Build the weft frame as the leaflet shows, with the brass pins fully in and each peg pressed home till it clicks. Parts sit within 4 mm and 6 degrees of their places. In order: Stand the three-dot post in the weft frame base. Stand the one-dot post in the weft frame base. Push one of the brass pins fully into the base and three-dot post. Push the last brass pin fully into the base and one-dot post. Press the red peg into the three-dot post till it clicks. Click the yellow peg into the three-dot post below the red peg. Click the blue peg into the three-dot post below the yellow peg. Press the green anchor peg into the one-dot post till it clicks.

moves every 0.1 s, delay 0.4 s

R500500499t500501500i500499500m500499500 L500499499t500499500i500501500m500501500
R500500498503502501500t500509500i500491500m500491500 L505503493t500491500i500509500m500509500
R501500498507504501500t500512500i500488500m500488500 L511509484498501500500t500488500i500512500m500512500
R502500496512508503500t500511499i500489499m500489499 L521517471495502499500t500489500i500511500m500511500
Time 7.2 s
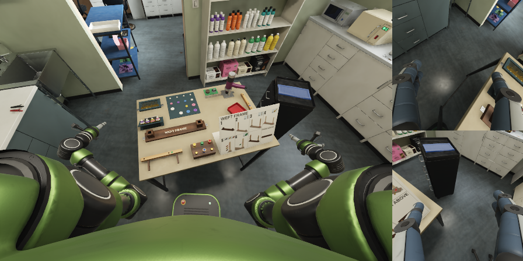C559 R656668335558559556578478442126t500425646i512574647m488574647e567655250 L349668346452573550560485579126t500575645i512426647m488426647e432655256

R502500496515511504500t500510499i500490499m500490499 L528523460491504497500t500489500i500511500m500511500
R503500495518513505500t500511500i500489500m500489500 L533527453489505496500t500489500i500511500m500511500
R503500495519514505500t500512500i500488500m500488500 L535529451488505496500t500489500i500511500m500511500
R504499494519515506500t500512500i500488500m500488500 L535530452488505497500t500489500i500511500m500511500
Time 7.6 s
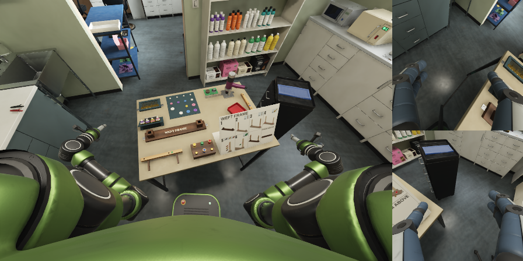C559 R656668334559557557577482439111t500435646i512563647m488563647e566655249 L351670343453573549560486579112t500565646i512436647m488436647e434655255

R504499494519515506500t500512500i500488500m500488500 L533528455488505497500t500489500i500511500m500511500
R504499494519516506500t500512500i500488500m500488500 L528524461490504497500t500489500i500511500m500511500
R505499493518516506500t500512500i500488500m500488500 L522518469492503497500t500489500i500511500m500511500
R505500493518516507500t500505500i500496500m500496500 L515512479495502498500t500500499i500501500m500501500
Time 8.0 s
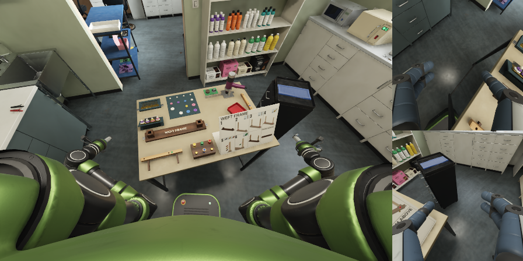C559 R657668334564549559567500426084t500449645i512550647m488550647e560656246 L362679328458580542564493577086t500552646i512449647m488449647e444656248

R506499492518516508500t500517497i500487498m500487498 Lt500489498i500508499m500508499
R506499492517516508500t500504500i500497500m500497500 Lt500495500i500504500m500504500
R507498492517517508500t500515497i500488498m500488498 Li500505500m500505500
R508498491516517508500t500495501i500502501m500502501 Lt500491499i500508499m500508499
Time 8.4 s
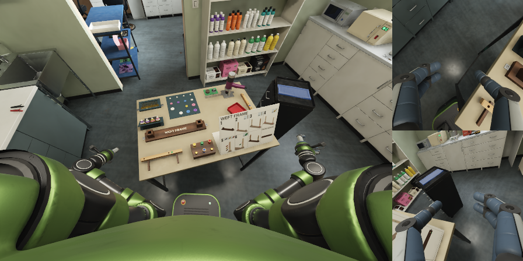C559 R659667332572542556552522417056t500463646i512536647m488536647e554656243 L372687316463586535567499574060t500539646i512462647m488462647e454656242

R509499490516517509500i500503501m500503501 Lt500480495i500516497m500516497
R509499490516517509500 Lt500501500i500499500m500499500
R510498490515517509500 Li500495501m500495501
R510498490515517510500
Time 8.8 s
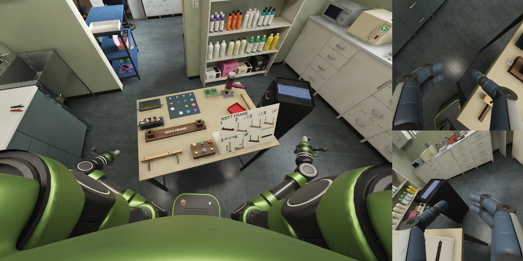C559 R661667329578539550532543416036t500475644i512527645m488527645e551656241 L373689314463587534568500574050t500534645i512466647m488466647e456655241

R510497489515517510500
R511497489515518510500
R511497488514518510500
R512497488514517511500
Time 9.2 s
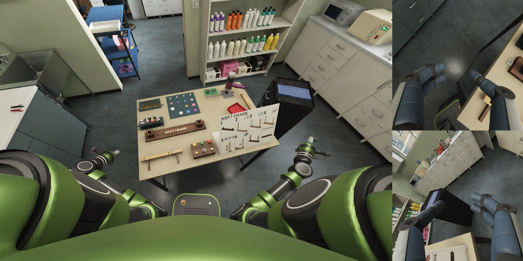C559 R665667326582539541510560421048t500467645i512532647m488532647e550656240 L373688314463587534568500574044t500531645i512470646m488470646e456655241

R512497488514517511500
R512497488513517512500
R513497487513517512500
R513497487513517513500
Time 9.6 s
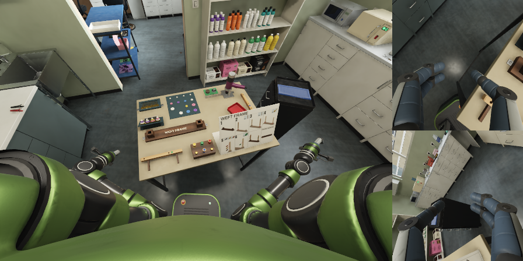C559 R669666322585544531487573433048t500467645i512532647m488532647e551656240 L373688314463587534568500574048t500533645i512468647m488468647e456655241

R513497487513517513500
R513496487513517513500
R514496487513517513500
R514496486512517513500
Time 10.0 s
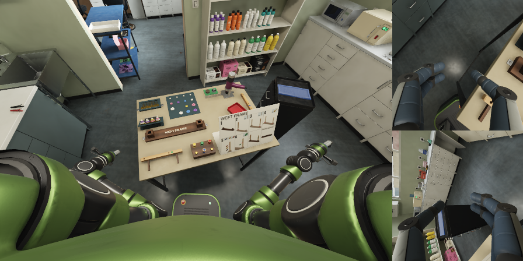C559 R673666318583551521464579450048t500467645i512532647m488532647e554656242 L373688314463587534568500574048t500533645i512468647m488468647e456655241

R514496486512517514500
R514496486512517514500
R514496486512516514500
R515496485512516515500
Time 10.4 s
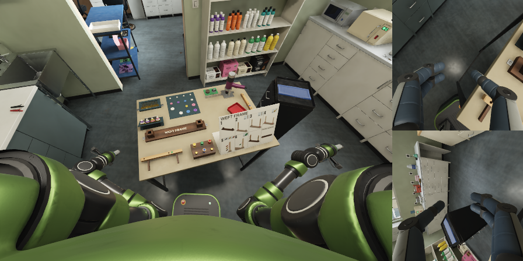C559 R678665314578561514444578471048t500467645i512532647m488532647e558656245 L373688314463587534568500574048t500533645i512468647m488468647e456655241

R515497484512516515500
R515496485512515516500
R515496485511515516500
R515496485511515517500
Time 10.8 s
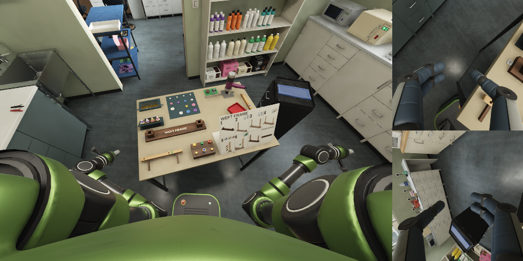C559 R682664309569572509428569494048t500467645i512532647m488532647e564656250 L373688314463587534568500574048t500533645i512468647m488468647e456655241

R515496484511515517500
R515496484510514518500
R516496484510513518500
R516496484509513519500
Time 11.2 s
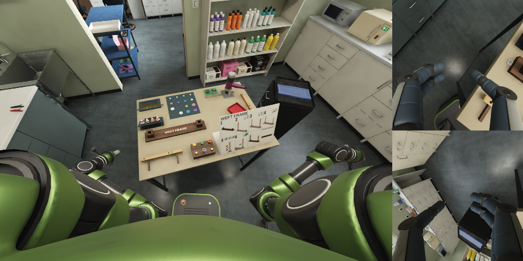C559 R687663304556582509418554517048t500467645i512532647m488532647e573654255 L373688314463587534568500574048t500533645i512468647m488468647e456655241

R516495483509513519500
R517495483508512519500
R517496482507511519500
R518496482505510516500
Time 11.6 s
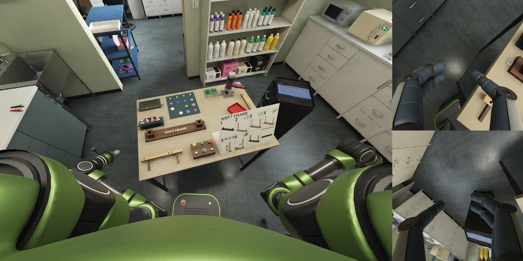C559 R692663300539591512413533536048t500467645i512532647m488532647e584650260 L373688314463587534568500574048t500533645i512468647m488468647e455655241

R517496482503508513500
R513496485502505508500
R507497490501503504500
hold
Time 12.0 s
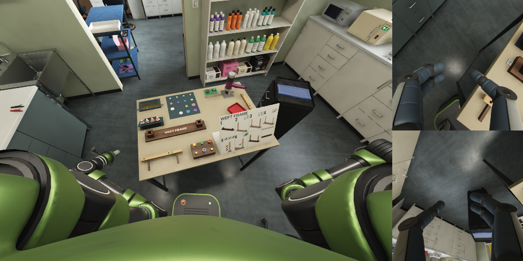C559 R698662294520597516414509550048t500467645i512532647m488532647e597644262 L373688314463587534568500574048t500533645i512468647m488468647e455655241

R499498498
hold
hold
hold
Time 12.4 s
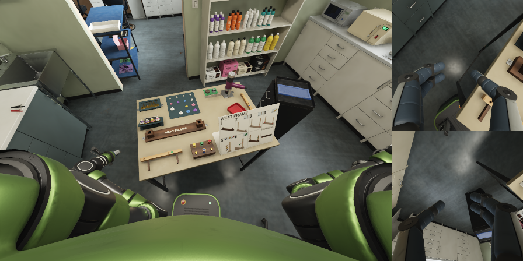C559 R702661290511598517417500556048t500467645i512532647m488532647e606639262 L373688314463587534568500574048t500533645i512468647m488468647e455655241

hold
L498500498
R498498498
L498500498
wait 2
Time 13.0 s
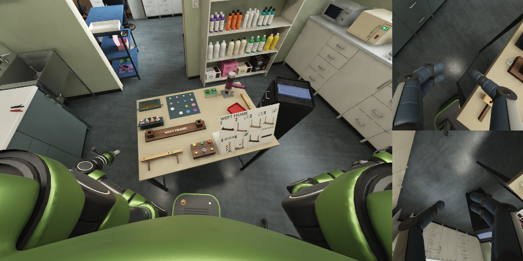C559 R702661290511598517417500556048t500467645i512532647m488532647e606639262 L373688314463587534568500574048t500533645i512468647m488468647e455655241

hold
R499496499 L499498499
R499489499e500491500 L499491499e500491500
R499479499e500482500 L499481499e500482500
R499471499e501474500 L499473499e500475500
R498469498e501473500 L499470498e500473500
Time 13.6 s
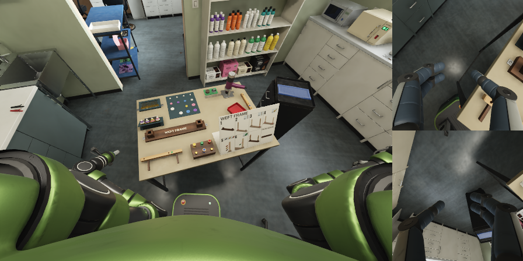C559 R702661290511598517417500556048t500467645i512532647m488532647e606639262 L373688314463587534568500574048t500533645i512468647m488468647e455655241

R498471498e500473500 L499472498e500473500
R499477499e499474500 L499478499e501473500
R499486499
L499495499
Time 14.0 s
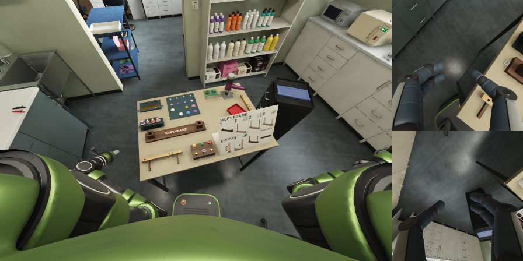C559 R702660290511598517417500556048t500467645i512532647m488532647e606639262 L373688314463587534568500574048t500533645i512468647m488468647e455655241

hold
hold
hold
hold
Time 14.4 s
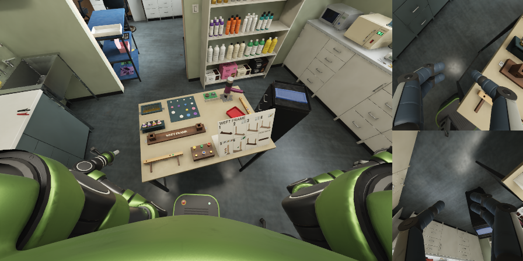C559 R702661290511598517417500556048t500467645i512532647m488532647e606639262 L373688314463587534568500574048t500533645i512468647m488468647e455655241

hold
B502498506
B506495515
B510491526
B514488537
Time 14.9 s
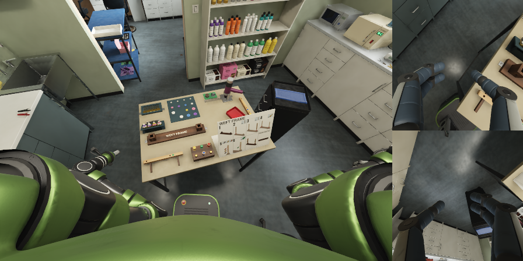C559 R702661290511598517417500556048t500467645i512532647m488532647e606639262 L373688314463587534568500574048t500533645i512468647m488468647e455655241

B518484547
B522481555
B525479562
B527478569
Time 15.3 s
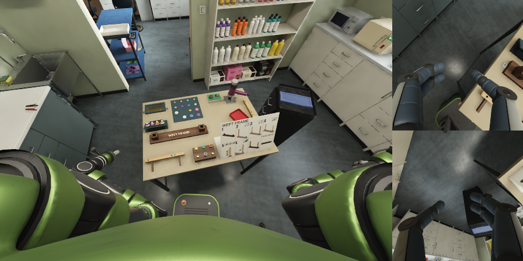C559 R702660290512598517417500556048t500467645i512532647m488532647e607639261 L373688314463587534568500574048t500533645i512468647m488468647e456656243

B529477574
B530476577
B531476579
B531475580
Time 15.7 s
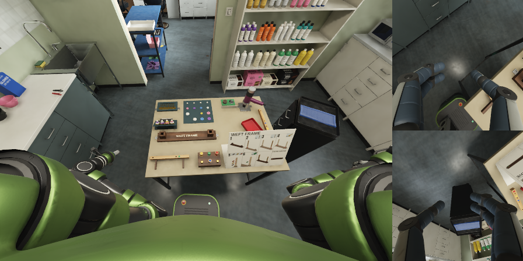C559 R702661290511598517417500556048t500467645i512532647m488532647e605639259 L372688314463587534568500574048t500533645i512468647m488468647e454655242

B530475578
B529476574
B527478570
B525480564
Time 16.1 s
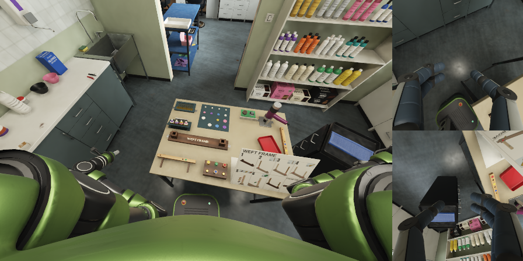C559 R701661290511598517417500556048t500467645i512532647m488532647e605639258 L372688314463587534568500574048t500533645i512468647m488468647e454655242

B522482557
B519484548
B515487539
B511491529
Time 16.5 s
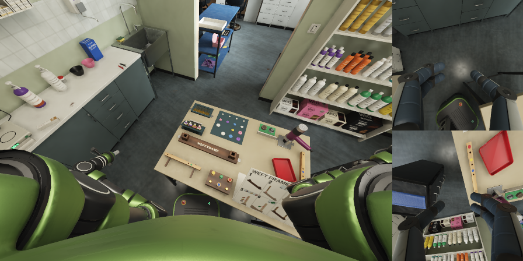C559 R701661290511598517417500556048t500467645i512532647m488532647e605639258 L372688314463587534568500574048t500533645i512468647m488468647e453655241

B506494518
L498500498 B502497508
hold
hold
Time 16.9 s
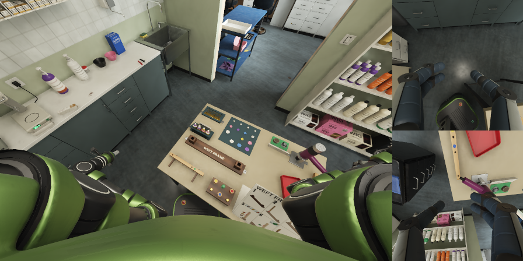C559 R701661289511598517417500556048t500467645i512532647m488532647e605639260 L372688313463587534568500574048t500533645i512468647m488468647e454655241

hold
hold
hold
hold
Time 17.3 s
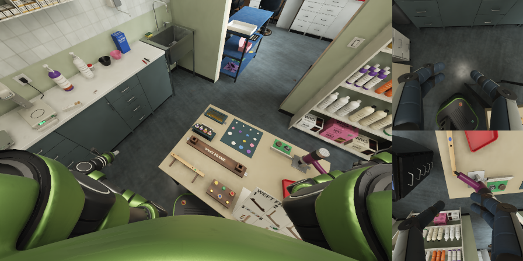C559 R701661289511598517417500556048t500467645i512532647m488532647e606639262 L372688314463587534568500574048t500533645i512468647m488468647e455655241

hold
hold
hold
R496511492498500501500
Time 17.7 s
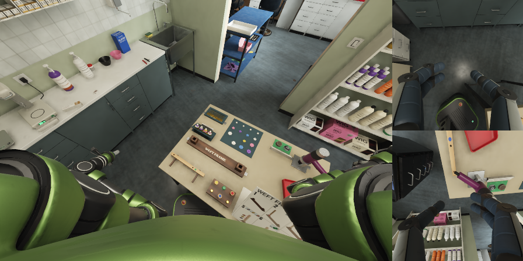C559 R702661290511598517417500556048t500467645i512532647m488532647e606639262 L373688314463587534568500574048t500533645i512468647m488468647e455655241

R493524485497500502500
R489541477496500503500
R488551472496500503500
R487558470496500503500
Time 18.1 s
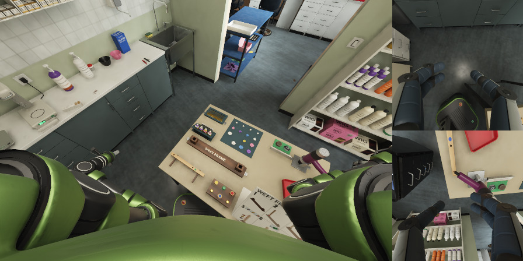C559 R702661290511598517417500556048t500467645i512532647m488532647e606639262 L372688314463587534568500574048t500533645i512468647m488468647e455655242

R487561471496500502500
R487563473496500502500
R488564476497500502500
R490565479497500502500
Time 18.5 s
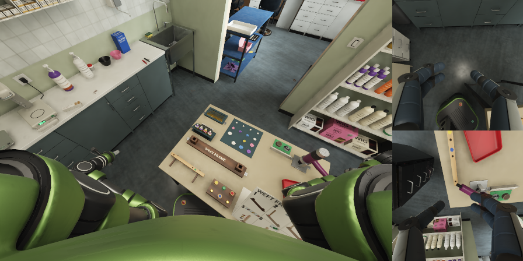C559 R699675282508599512417500556048t500467645i512532647m488532647e602643259 L373688314463587534568500574048t500533645i512468647m488468647e455655241

R492566482497500502500
R493565486497500501500
R495560489498500501500
R496548493
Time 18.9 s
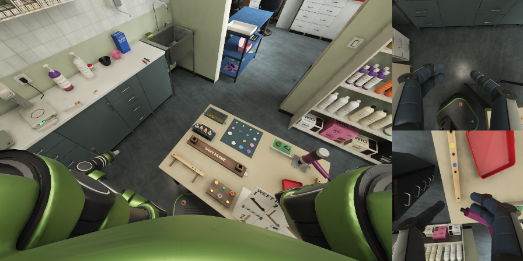C559 R695697274505600508417500556048t500467645i512532647m488532647e595647255 L373688314463587534568500574048t500533645i512468647m488468647e455655242

R498535496499500500500
R498521498
hold
R499503499
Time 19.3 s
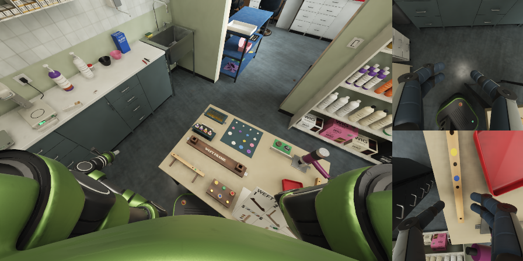C559 R693719269503600505417499556048t500467645i512532647m488532647e595647254 L373688314463587534568500574048t500533645i512468647m488468647e455655242

hold
hold
hold
R499508501t500508500i500491500m500491500
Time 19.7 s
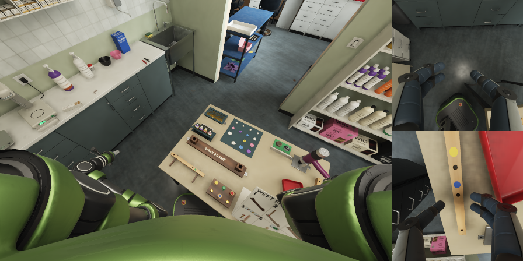C559 R693726269503600504417500556048t500467645i512532647m488532647e596646255 L372688314463587534568500574048t500533645i512468647m488468647e455655241

R499518503t500512500i500488500m500488500
R499522503t500512500i500488500m500488500
R499520501t500512500i500487500m500487500
R499513500t500506500i500495500m500495500
R499508499t500508497i500493497m500493497
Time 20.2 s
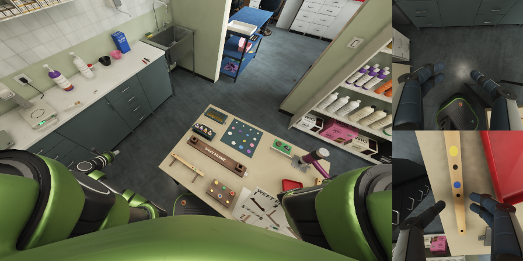C559 R693728269503600504417500556040t500471645i512528647m488528647e597646255 L373688314463587534568500574048t500533645i512468647m488468647e455655242

Rt500519490i500485493m500485493
Rt500530483i500476489m500476489
Rt500530483i500476489m500476489
Ri500475489m500475489
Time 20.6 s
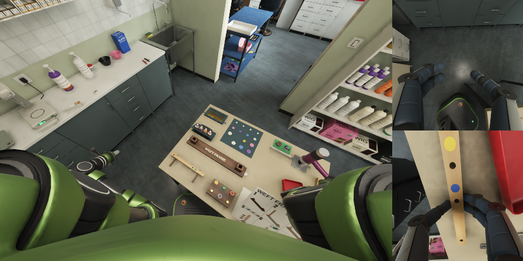C559 R693734270503600504417500556019t500481646i512517647m488517647e600644256 L373688314463587534568500574048t500533645i512468647m488468647e455655241

hold
hold
R499495499
R498490499
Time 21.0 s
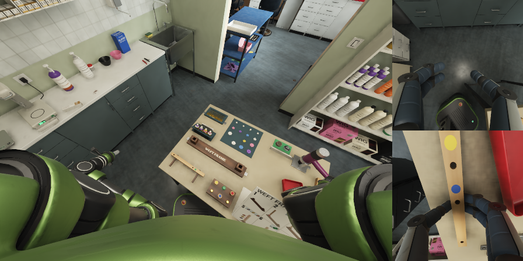C559 R693735270503600504417500556015t500484643i512516646m488516646e601644256 L373688314463587534568500574048t500533645i512468647m488468647e455655242

R499481499
R499475499
R499475499
R499479499
R499487499t500527485i500474488m500474488
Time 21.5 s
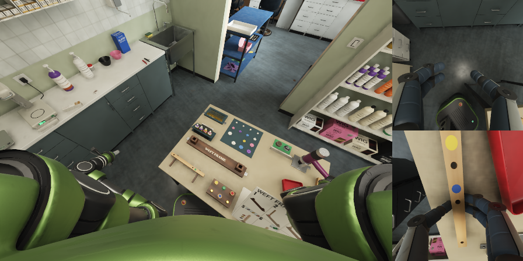C559 R693733270503600504417500556015t500484643i512517646m488517646e600644256 L372688314463587534568500574048t500533645i512468647m488468647e455655241

hold
hold
hold
R506489494499504499500
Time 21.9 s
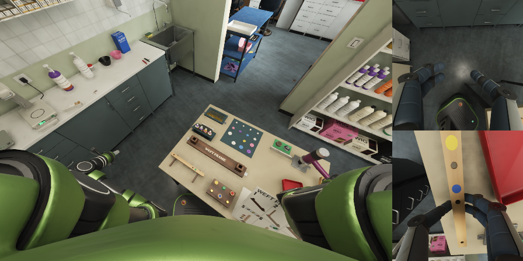C559 R693726269503600504417500556015t500484643i512517646m488517646e597646255 L373688314463587534568500574048t500533645i512468647m488468647e455655242

R513478489497509498500
R521463484494515496500
R524453482491517495500
R525443487487517493500
R522437494484515492500
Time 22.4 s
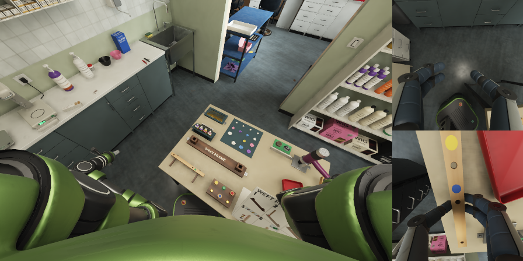C559 R693724269503600504418500557015t500484643i512517646m488517646e596646255 L372688314463587534568500574048t500533645i512468647m488468647e455655241

R515434507481510491500
R508433518479505491500
R499436529478500492500
R492440537478497493500
